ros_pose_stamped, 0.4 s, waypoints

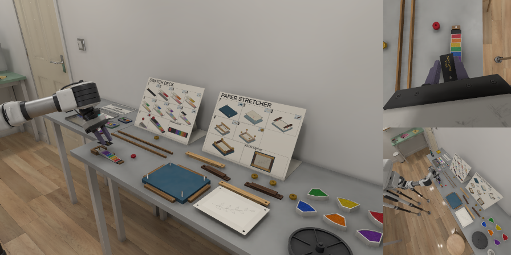R 678 147 70, 30 -49 -82, -85 -52 0, 33. Base. Camera 428 -1149 680, 44 80 -41, 87 -50 -3
pose: {position: {x: 0.6781, y: 0.1472, z: 0.0701}, orientation: {x: 0.832, y: -0.466, z: 0.262, w: 0.145}}
gripper: {position: 0.0328}
base: {forward: 0.0000, left: 0.0000, turn_left: 0.000}

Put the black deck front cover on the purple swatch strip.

pose: {position: {x: 0.6577, y: 0.1542, z: 0.0483}, orientation: {x: 0.782, y: -0.546, z: 0.247, w: 0.170}}
gripper: {position: 0.0000}
